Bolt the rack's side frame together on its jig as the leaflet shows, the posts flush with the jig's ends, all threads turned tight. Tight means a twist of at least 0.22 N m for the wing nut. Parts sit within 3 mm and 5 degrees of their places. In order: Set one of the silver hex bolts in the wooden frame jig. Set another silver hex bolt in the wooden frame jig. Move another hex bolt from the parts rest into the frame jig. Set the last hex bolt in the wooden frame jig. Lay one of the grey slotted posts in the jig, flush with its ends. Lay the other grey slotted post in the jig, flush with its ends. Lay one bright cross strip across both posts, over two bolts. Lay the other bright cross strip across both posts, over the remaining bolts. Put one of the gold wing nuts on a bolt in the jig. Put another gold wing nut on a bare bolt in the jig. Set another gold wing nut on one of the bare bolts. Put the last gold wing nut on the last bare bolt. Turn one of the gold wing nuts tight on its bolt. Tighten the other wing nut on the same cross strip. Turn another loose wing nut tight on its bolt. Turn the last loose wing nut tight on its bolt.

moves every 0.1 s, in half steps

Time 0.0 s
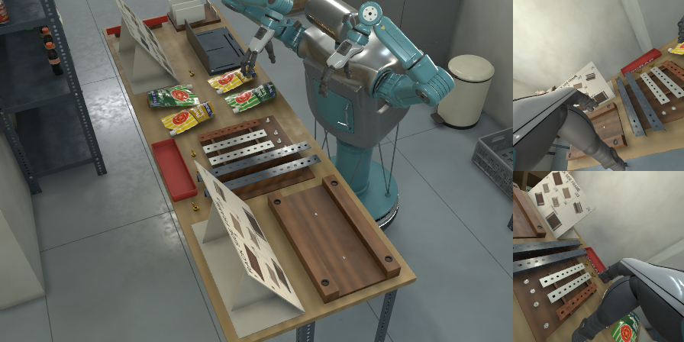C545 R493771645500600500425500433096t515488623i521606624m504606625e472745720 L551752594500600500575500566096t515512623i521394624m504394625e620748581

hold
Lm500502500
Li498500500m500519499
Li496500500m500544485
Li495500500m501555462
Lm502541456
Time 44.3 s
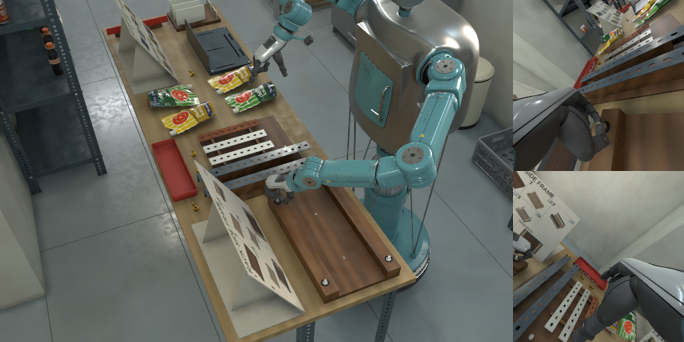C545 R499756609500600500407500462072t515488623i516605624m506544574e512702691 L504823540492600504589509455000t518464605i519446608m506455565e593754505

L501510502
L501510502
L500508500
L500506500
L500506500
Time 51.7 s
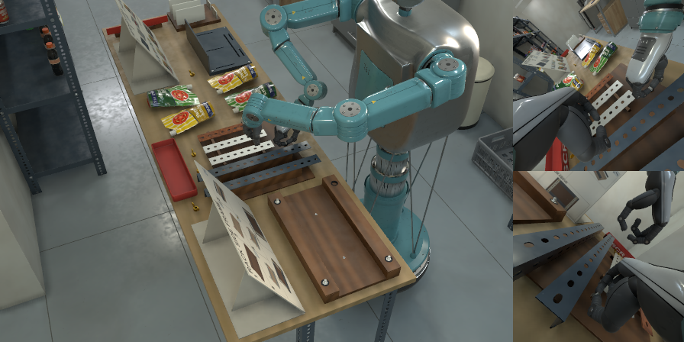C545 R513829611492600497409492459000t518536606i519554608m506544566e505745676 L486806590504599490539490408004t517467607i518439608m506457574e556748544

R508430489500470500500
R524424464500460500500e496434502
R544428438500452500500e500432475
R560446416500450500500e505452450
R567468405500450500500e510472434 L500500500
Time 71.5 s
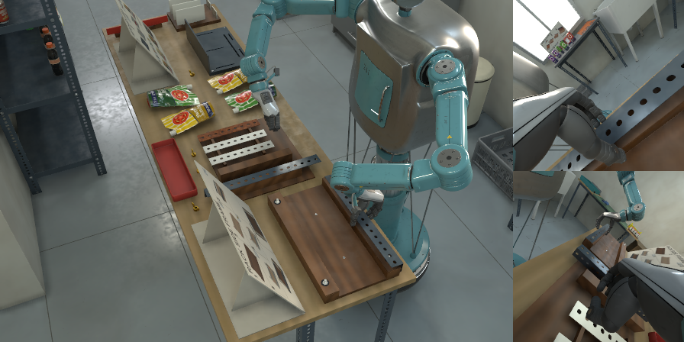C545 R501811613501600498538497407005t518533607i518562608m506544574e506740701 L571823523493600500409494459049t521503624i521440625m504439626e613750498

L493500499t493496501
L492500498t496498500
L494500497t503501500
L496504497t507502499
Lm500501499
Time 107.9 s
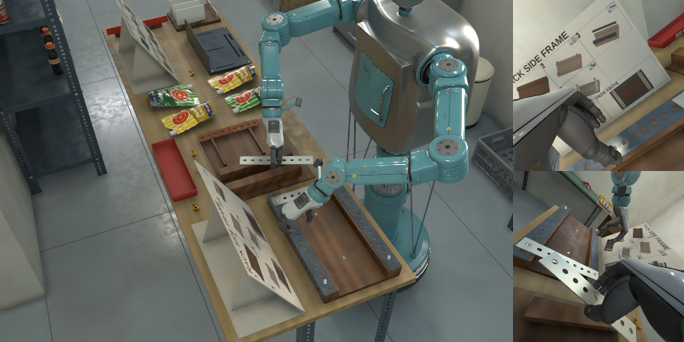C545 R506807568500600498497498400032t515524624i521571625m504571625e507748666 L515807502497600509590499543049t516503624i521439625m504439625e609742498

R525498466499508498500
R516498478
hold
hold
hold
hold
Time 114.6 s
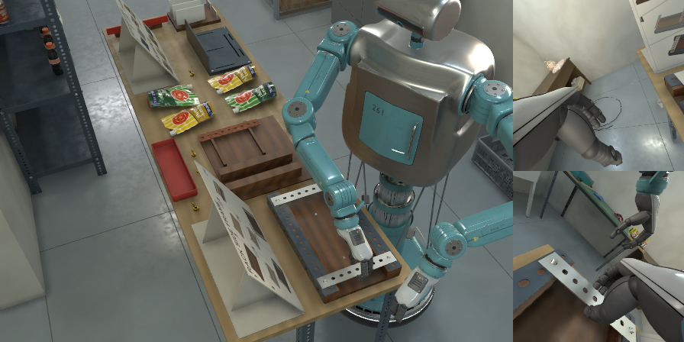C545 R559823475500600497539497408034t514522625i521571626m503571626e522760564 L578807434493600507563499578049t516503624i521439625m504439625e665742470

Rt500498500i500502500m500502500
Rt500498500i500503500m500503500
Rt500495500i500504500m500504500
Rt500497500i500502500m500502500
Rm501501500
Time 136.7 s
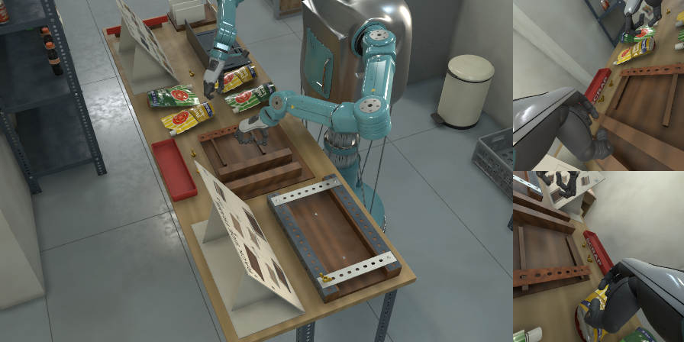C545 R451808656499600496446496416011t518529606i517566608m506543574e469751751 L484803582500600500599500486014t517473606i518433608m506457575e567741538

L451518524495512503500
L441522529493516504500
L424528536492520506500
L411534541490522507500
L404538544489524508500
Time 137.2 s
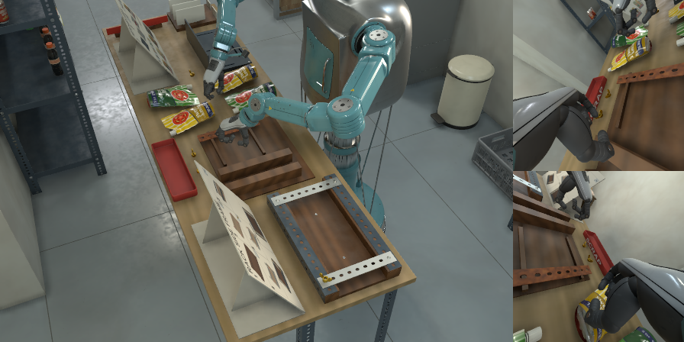C545 R451808656499600496446496416011t518529606i517566608m506543574e469751751 L467809591496600494596502471018t517476606i518430608m506457575e549745545

L404538544490526510500e415516557
L405540544490526512500e419514561
L407540543492524511500e423518568
L407544543492524511500e429528576
L412544540492524511500e438530583
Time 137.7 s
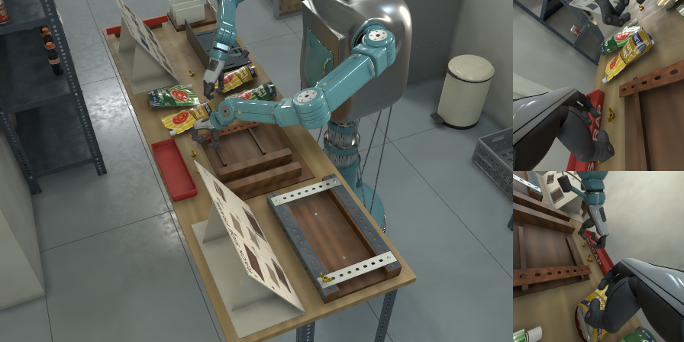C545 R451808656499600496446496416011t518529606i517566608m506543574e469751751 L443819601486598488587506452018t517476606i518430608m506457575e528750562

L435540530493518508500
L459528517495512507500
L480518509
L490512503499504503500
L496508500
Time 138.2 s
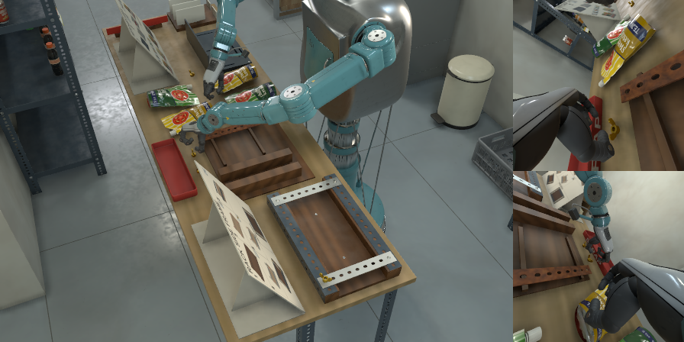C545 R451808656499600496446496416011t518529606i517566608m506543574e469751751 L431827607479597486580508441018t517476606i518430608m506457575e521756574

L497504499
hold
hold
hold
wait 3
L505518497
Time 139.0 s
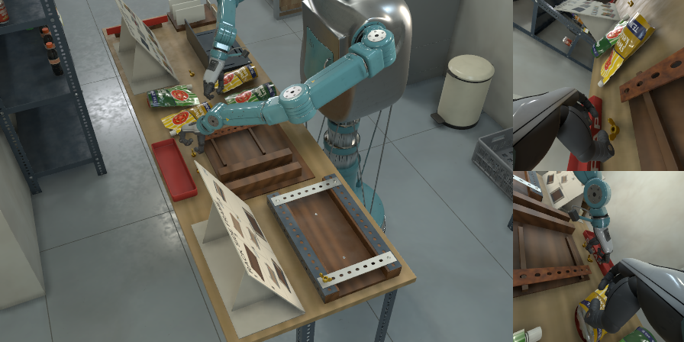C545 R451808656499600496446496416011t518529606i517566608m506543574e469751751 L430828607479597486580509440018t517476606i518430608m506457575e521756575

L507534496
L507538496
L502530499
L500522500
L498512501
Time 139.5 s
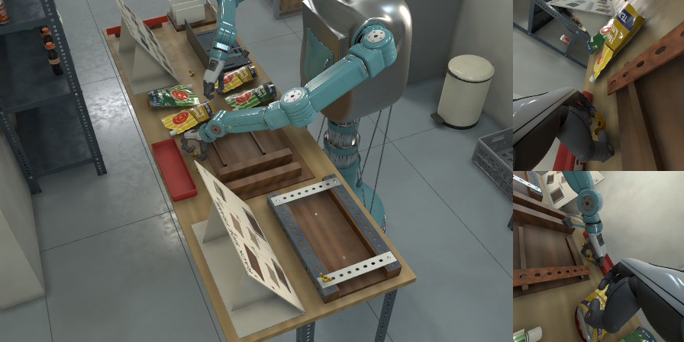C545 R451808656499600496446496416011t518529606i517566608m506543574e469751751 L431835606479597486580509440018t517476606i518430608m506457575e522761577

hold
hold
Lt500498501i500503500
Lt500496501i500505500
Li500505500
Lt500496500i500505500
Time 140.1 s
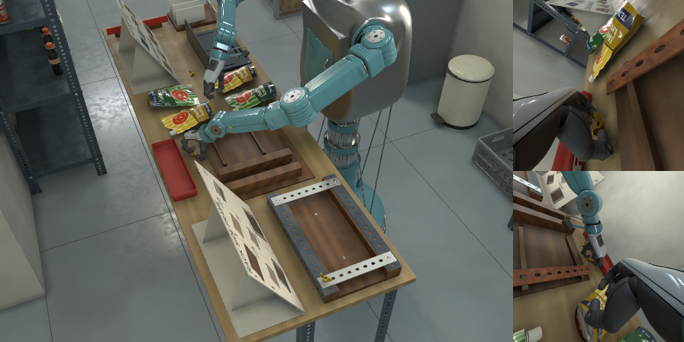C545 R451808656499600496446496416011t518529606i517566608m506543574e469751751 L431836606479597486580508440013t517474606i518434608m506457575e521761577

Lt501497500i501505500
Li501505500
Lt501497500i501505500
Lt500497500i500505500
L500502500t500496500i500505500
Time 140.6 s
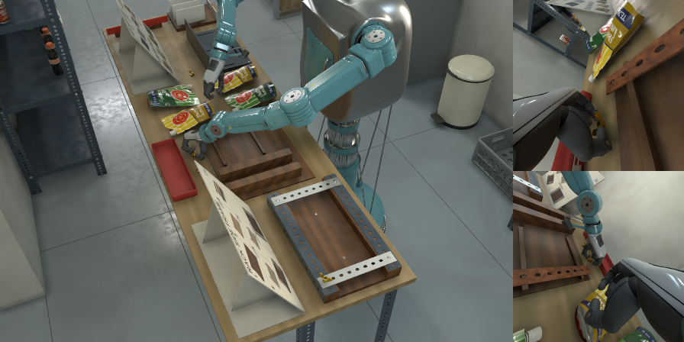C545 R451808656499600496446496416011t518529606i517566608m506543574e469751751 L431836606479597486580509440006t517469606i519441608m506457575e521761577

Lt500500499i500501499m500500499
Lt501498499i501503498m500500497
hold
Lt501497499i501504498m500500497
Lm500500497
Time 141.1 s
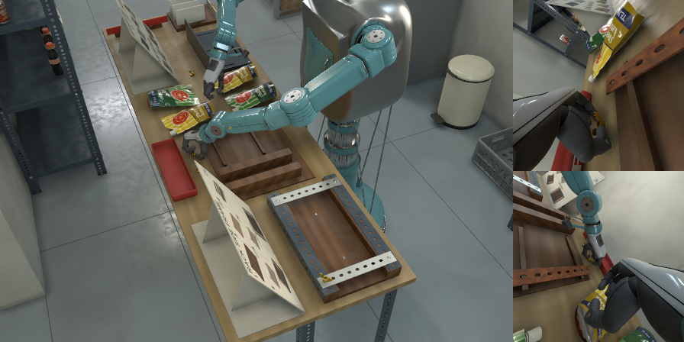C545 R451808656499600496446496416011t518529606i517566608m506543574e469751751 L431836606479597486580509440004t518468606i519442608m506457572e522761577

Lm500500497
Lm500500497
hold
Lm500500497
L500494500
L500484500
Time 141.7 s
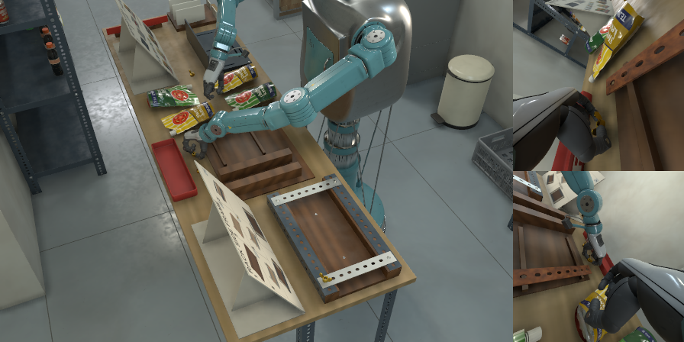C545 R451808656499600496446496416011t518529606i517566608m506543574e469751751 L431836606479597486580508440004t518468606i519442608m506456566e522761577

L503472496m500499498
L507462492500502500500
L520452478500504500500e516462453
L539450463500506500500e532458433
L566452440500508500500e556460414
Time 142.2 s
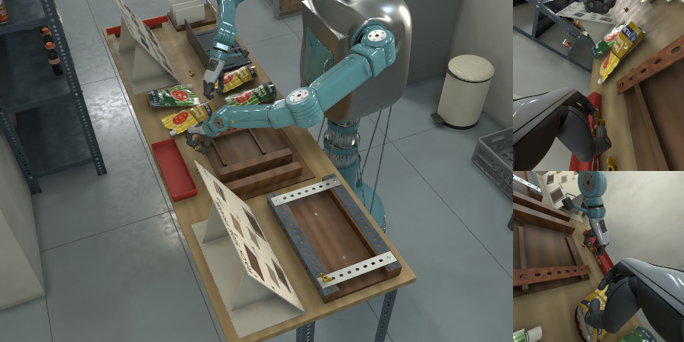C545 R451808656499600496446496416011t518529606i517566608m506543574e469751751 L437824600478597486578509438004t518468606i519442608m506455564e525753567

L583456422502510499500e577462407
L593464412502510499500
L596472413502510499500
L598480412499510498500
L597484410499510498500
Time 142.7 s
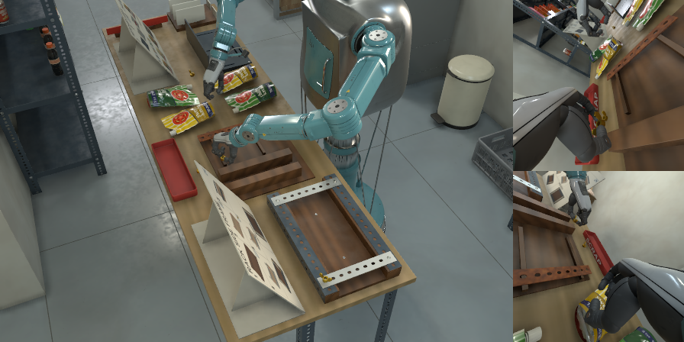C545 R451808656499600496446496416011t518529606i517566608m506543574e469751751 L462816578477597488572509431004t518468606i519442608m506455564e550746545

L598490407501510497500
L598494407502510499500
L599498409502510499500e603494477
L599502409500510500500e596490485
L597506410499510498500
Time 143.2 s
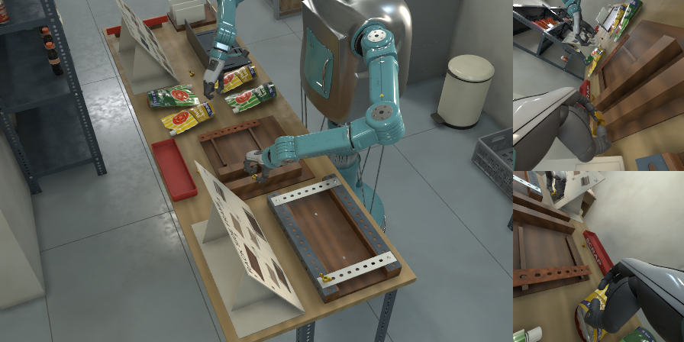C545 R451808656499600496446496416011t518529606i517566608m506543574e469751751 L488815554476597490566509425004t518468606i519442608m506455564e577745537

L592510413499510498500
L569510434500508500500
L543510457500506500500
L522510477
L511510487
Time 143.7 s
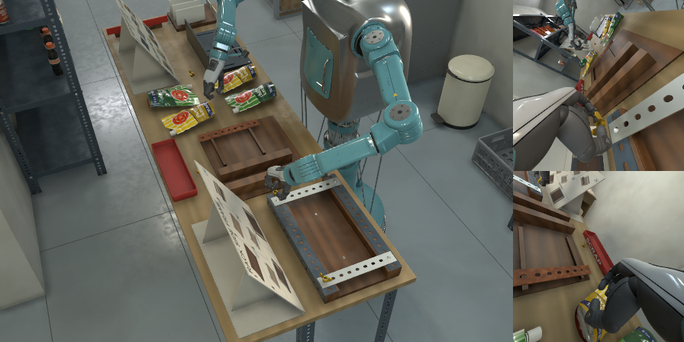C545 R451808656499600496446496416011t518529606i517566608m506543574e469751751 L501817541476597492562509422004t518468606i519442608m506455564e589745537

L506508494
hold
L500502500
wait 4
L504508498
L504518495
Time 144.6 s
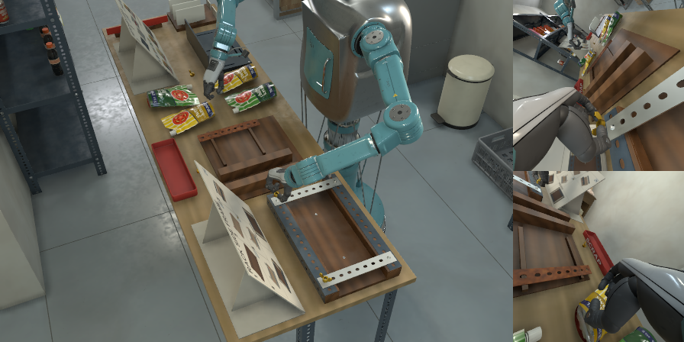C545 R451808656499600496446496416011t518529606i517566608m506543574e469751751 L503819540476597491562508422004t518468606i519442608m506455564e590745537

L504518495
L502514499
L500508500
L500506500
L500506500
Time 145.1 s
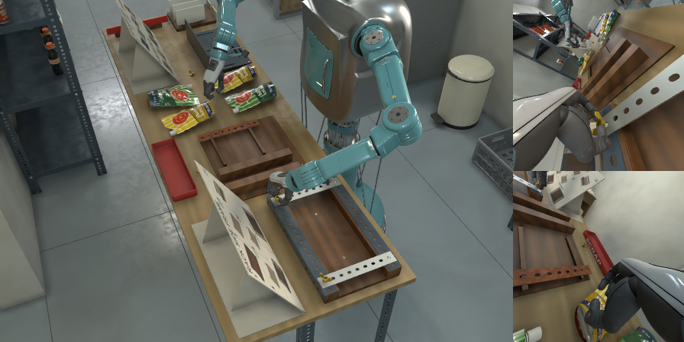C545 R451808656499600496446496416011t518529606i517566608m506543574e469751751 L503822540476597492562508422004t518468606i519442608m506455564e589746537

hold
L500502500t498500499m500500501
Lt499500500i500504499m500500502
Lt499500500m500501503
hold
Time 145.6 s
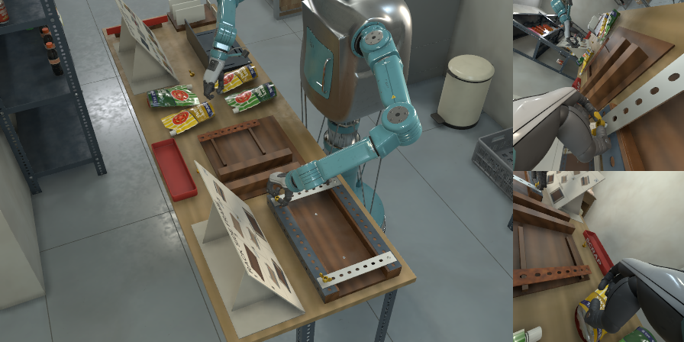C545 R451808656499600496446496416011t518529606i517566608m506543574e469751751 L503823540476597492562508422004t517468606i518442608m506456567e589746537

Li500503499m500500501
Li500501500m500499499
Lt500501500i500499500
Lt500502500i500499500
Lt500503501i500498500
Lt500503501i500498500
Lt500503500i500497500
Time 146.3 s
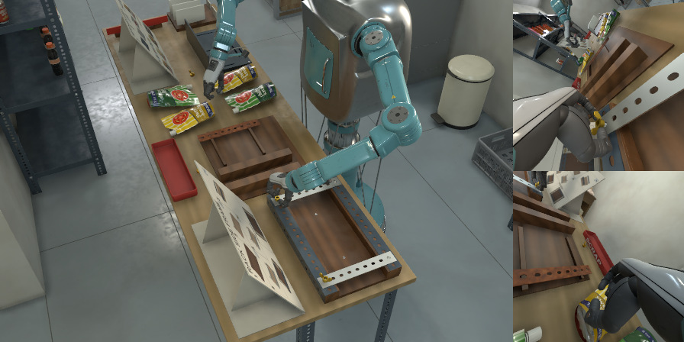C545 R451808656499600496446496416011t518529606i517566608m506543574e469751751 L503823540476597491562508422010t517471607i518439609m506455566e589747537

Lt500501499i500497499
Lt500499499i500496499m500501502
Lm500501505
Lt500499500i499499500m500500506
Lm500500505
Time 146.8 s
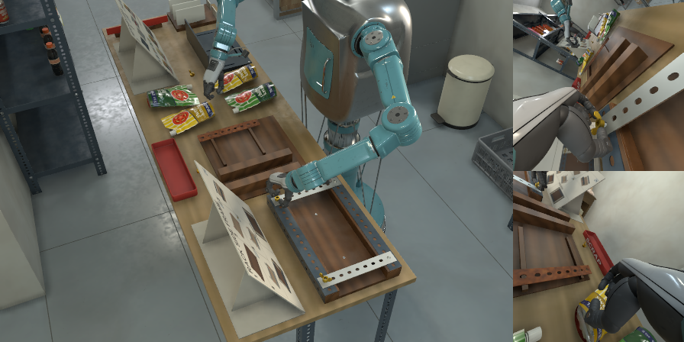C545 R451808656499600496446496416011t518529606i517566608m506543574e469751751 L503823540476597492562508422011t517471606i518435608m506456570e589747537

Lm500500503
hold
Lm500500501
R499500503t500497500i500503500 L500496500m500500501
R492504518500496500500t499495500i499504500 L500480500
R484508538497492499500 L496462502
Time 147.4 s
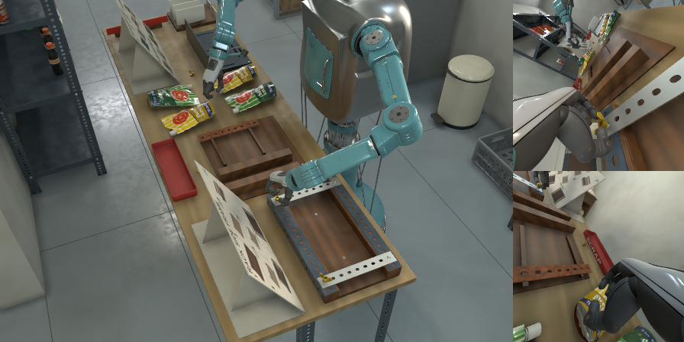C545 R449809658499600496448496415016t517525606i517569608m506543574e469751752 L503820540476597492562508422011t517471606i517435608m506457574e589746537

R474512562496486497500i500502500 L481452515500502500500
R466516577498482496500 L459450529500504500500
R457520593498478496500 L431462548500506500500e449496498
R453524607496476497500 L410474561500506500500e423500500
R447526614495474496500 L401484569500506500500
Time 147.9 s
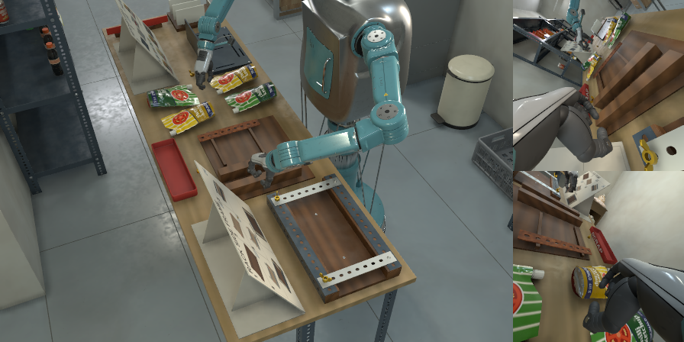C545 R439814682503600493464495407018t517524606i517570608m506543574e477747767 L487810551476597493558508419011t518471606i517435608m506457574e580744537

R448526616495474496500 L399490570500506500500
R448528616495472496500 L397496571500506500500
R448530616495472496500 L396500573500506500500
R449532613495472496500 L398504572501506502500e395510540
R450536610498472496500 L399508570499506503500e393510550
